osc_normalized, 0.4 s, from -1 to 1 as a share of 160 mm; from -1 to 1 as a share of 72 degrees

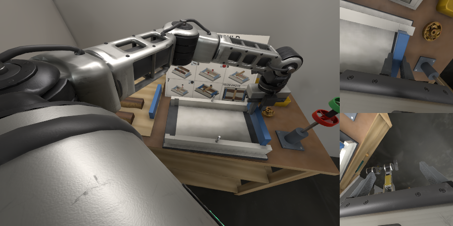R 371 -281 261, 0 0 -100, 0 -100 0, 110. L 557 44 91, 8 -12 -99, 62 -77 14, 19. Base. Head 45 52. Camera 93 54 487, 43 44 -79, 71 -70 0

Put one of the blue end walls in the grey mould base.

[0.000, 0.000, 0.000, 0.000, 0.000, 0.000, -1.00, 0.024, -0.024, -0.049, 0.079, 0.062, 0.000, 1.00, 0.000, 0.000, 0.000, 0.000, 0.000]
